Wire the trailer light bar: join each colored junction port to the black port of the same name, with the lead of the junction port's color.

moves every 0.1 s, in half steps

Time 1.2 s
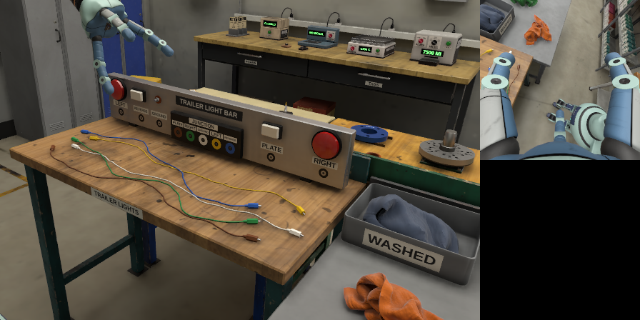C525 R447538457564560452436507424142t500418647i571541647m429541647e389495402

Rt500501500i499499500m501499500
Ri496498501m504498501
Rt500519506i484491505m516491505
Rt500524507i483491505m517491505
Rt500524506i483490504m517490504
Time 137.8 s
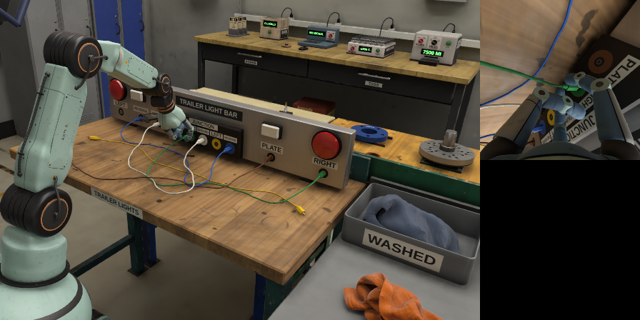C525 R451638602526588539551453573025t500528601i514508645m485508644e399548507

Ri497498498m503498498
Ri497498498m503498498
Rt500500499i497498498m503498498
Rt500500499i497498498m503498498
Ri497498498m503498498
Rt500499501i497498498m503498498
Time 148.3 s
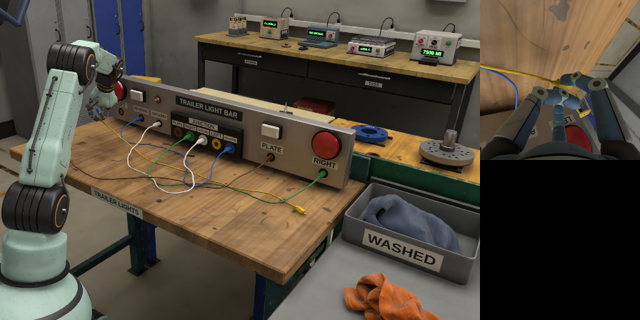C525 R370632635472590535444456570016t500524614i512503642m489502643e389559529

R498492529503564501500
R498494529503566501500
R498494531503566501500
R497494532502564499500
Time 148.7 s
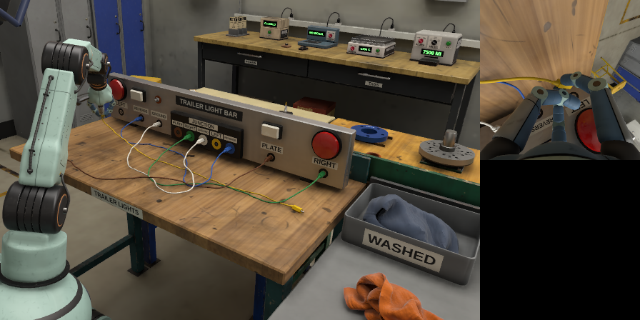C525 R371631642489589545478454586016t500524614i512503642m489502643e386558529

R497494532502564499500
R497494532503564501500
R498496531503564501500
R502496534502562499500
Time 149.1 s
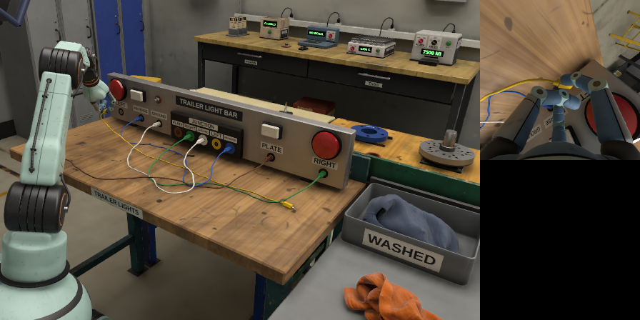C525 R371629650514588545525453584016t500524614i512503642m489502643e380563535

R509496540502554499500
R517498543502544499500
R520500539502530499500
R518500531502518499500
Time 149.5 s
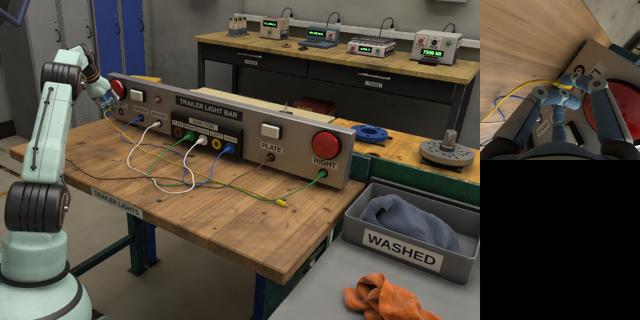C525 R374629657526588541547452574016t500524614i512503642m489502643e374575546

R513498519502510499500
R505500507
hold
hold
hold
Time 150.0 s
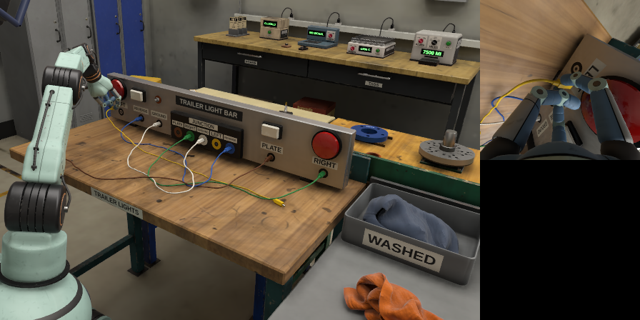C525 R376629660528587540550451572016t500524614i512503642m489502643e373579549

hold
R496512506
R496524515500502500500
R494534522
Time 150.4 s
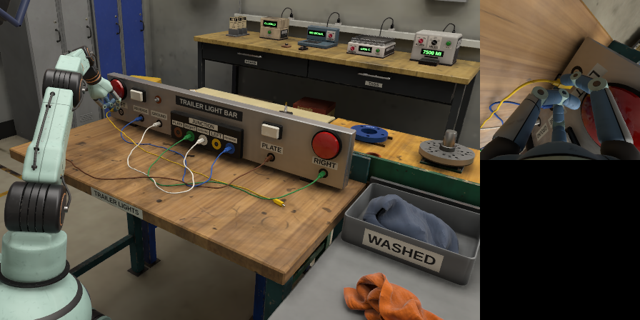C525 R375632662528587540551451571016t500524614i512503642m489502643e373581551

R493536523498502501500
R493528518500502500500
R496518511500502500500
R501508506
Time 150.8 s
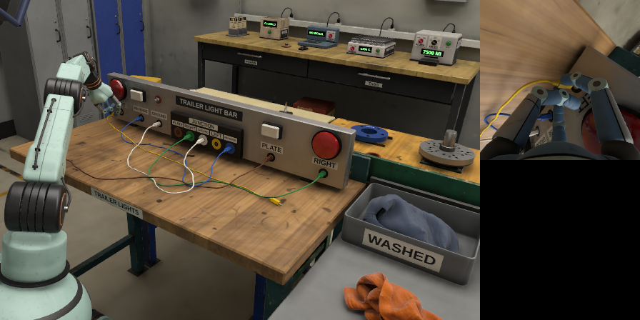C525 R374638665528588539552452571016t500524614i512503642m489502643e371589555

R502502505
R502502505
R502500505
R505500507
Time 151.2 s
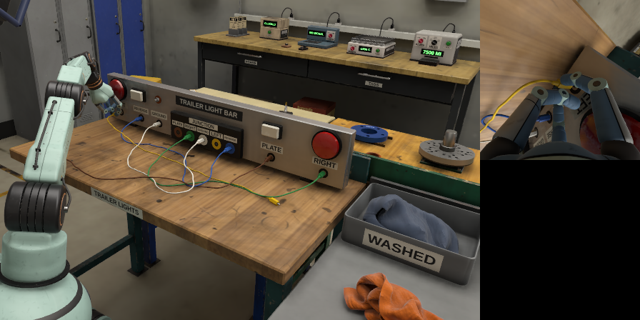C525 R375638666528588539552452571016t500524615i512503642m489502643e371591556

R505500507502500499500
R506500508505500496500
R508498509508500494500
R508498509508500494500
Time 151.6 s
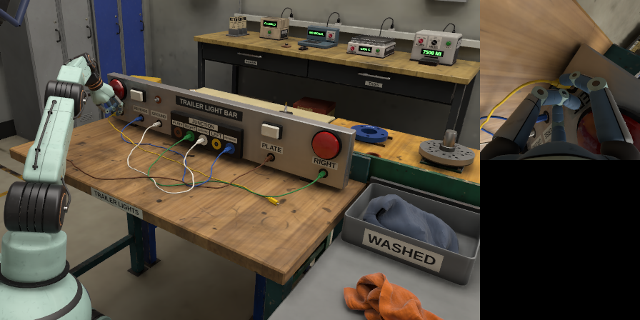C525 R376637668531585542550448569016t500524614i512500642m488500642e371591556

R508496508507500495500
hold
hold
R504500505
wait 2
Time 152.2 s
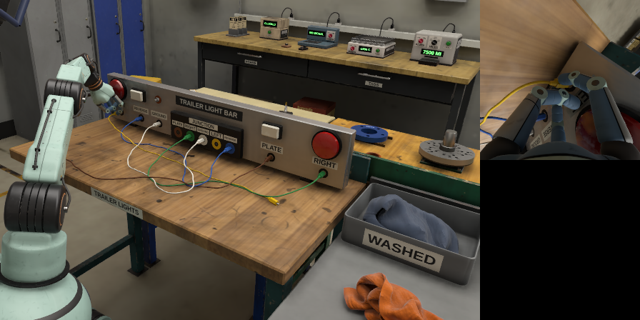C525 R376637668532584544549446568016t500524615i512499641m488499642e371589555

hold
Rt500500496i505504500m496503499
Ri507504499m493504499
hold
Ri507505499m493505499
